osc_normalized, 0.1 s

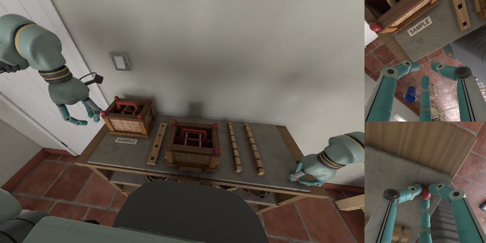R 359 -453 31, 0 0 -100, -99 17 0, 16, tips 0 -16 146, 13 8 146, -15 9 146. L 373 383 264, 0 0 -100, 0 -100 0, 26, tips 0 21 147, 18 -11 147, -18 -10 147. Base. Camera 104 10 571, 69 9 -72, 13 -99 0

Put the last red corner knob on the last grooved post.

[0.001, -0.006, 0.056, 0.000, 0.000, 0.000, 0.98, 0.000, 0.000, 0.000, 0.000, 0.000, 0.000, 0.000, 0.000, 0.000, 0.000, 0.000, 0.000, 0.000, 0.000, 0.000, 0.63, 0.000, 0.000, 0.000, 0.000, 0.000, 0.000, 0.000, 0.000, 0.000, 0.000, 0.000, 0.000]
